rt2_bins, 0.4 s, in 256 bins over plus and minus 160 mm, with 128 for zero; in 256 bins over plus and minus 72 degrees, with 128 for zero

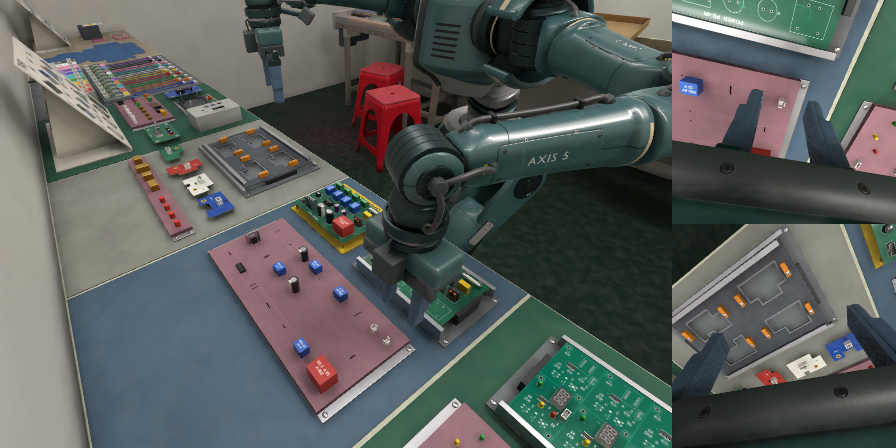R 485 -21 206, 0 0 -100, 0 100 0, 110. L 418 509 76, 2 0 -100, -34 94 -1, 39. Base. Camera 572 768 454, -20 -75 -63, -96 29 -4

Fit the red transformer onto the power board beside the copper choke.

0 128 128 128 128 128 128 0 198 146 121 128 128 128 165 128 128 128
